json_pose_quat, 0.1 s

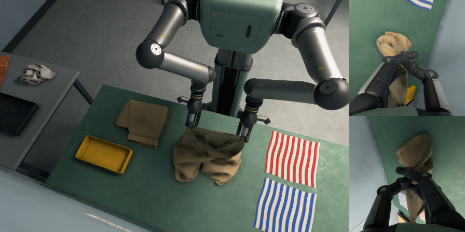R 444 -94 232, 59 0 -80, -80 -2 -59, 0, tips 0 2 141, 23 -13 140, 0 17 149, -23 5 145. L 437 162 231, 58 0 -81, 81 1 58, 0, tips 0 -1 140, 23 14 139, 0 -14 150, -23 -6 144. Base. Camera 911 98 1280, -41 -25 -88, -35 93 -10
{"right": {"position": [0.444, -0.094, 0.232], "rotation": [0.220, -0.677, 0.666, -0.223], "gripper": 0.000, "thumb": [0.000, 0.002, 0.141], "index": [0.023, -0.013, 0.140], "middle": [0.000, 0.017, 0.149], "ring": [-0.023, 0.005, 0.145]}, "left": {"position": [0.437, 0.162, 0.231], "rotation": [0.218, 0.669, 0.677, 0.216], "gripper": 0.000, "thumb": [0.000, -0.001, 0.140], "index": [0.023, 0.014, 0.139], "middle": [0.000, -0.014, 0.150], "ring": [-0.023, -0.006, 0.144]}, "base": [0.000, 0.000, 0.000]}

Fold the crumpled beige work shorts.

{"right": {"position": [0.410, -0.097, 0.191], "rotation": [0.197, -0.684, 0.672, -0.203], "gripper": 0.001, "thumb": [0.000, 0.019, 0.130], "index": [0.023, -0.012, 0.140], "middle": [0.000, -0.005, 0.140], "ring": [-0.023, -0.004, 0.141]}, "left": {"position": [0.402, 0.164, 0.190], "rotation": [0.194, 0.676, 0.682, 0.199], "thumb": [0.000, -0.016, 0.130], "index": [0.023, 0.013, 0.139], "middle": [0.000, 0.012, 0.138], "ring": [-0.023, 0.000, 0.141]}}
